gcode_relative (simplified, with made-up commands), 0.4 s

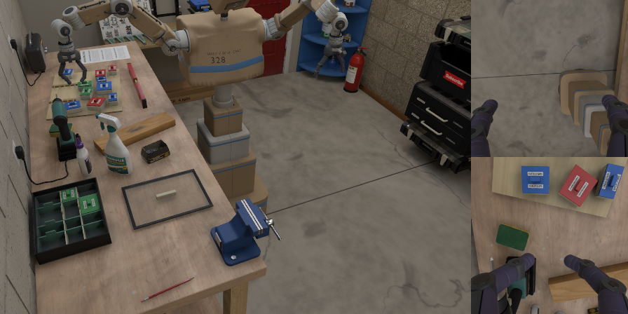R 55 -734 1114, 1 0 -100, -4 100 0, 36, tips 0 -27 146, 0 26 147. L 440 357 1148, 0 0 -100, 0 -100 0, 126, tips 0 75 146, 0 -74 147. Base. Camera 1778 -687 1965, -71 31 -63, 38 92 2

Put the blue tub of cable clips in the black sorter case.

T1 G91 G1 X-73.9 Y-3.0 Z-82.5 A0.0 B0.0 C0.0 S36.5
T2 G91 G1 X0.0 Y-0.7 Z0.2
